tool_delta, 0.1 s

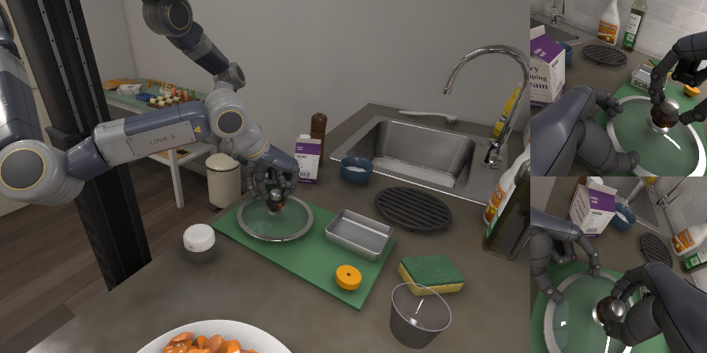R 28 375 554, 0 100 0, 88 0 48, 32, tips 15 23 124, 24 70 125, 6 71 126, -10 42 64, -22 40 58. L 16 424 627, 16 61 -78, -99 8 -13, 61, tips 19 -10 124, 23 -86 125, 9 -87 125, -10 -41 64, -21 -39 58. Base. Camera 461, 1 52 86, 100 -2 0

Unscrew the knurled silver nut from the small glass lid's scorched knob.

R499502500500500549501t500499500i500500500m500500500r500500501l500500501 L494500504499499499501t496501500i500500500m497501501r500500499l500500500
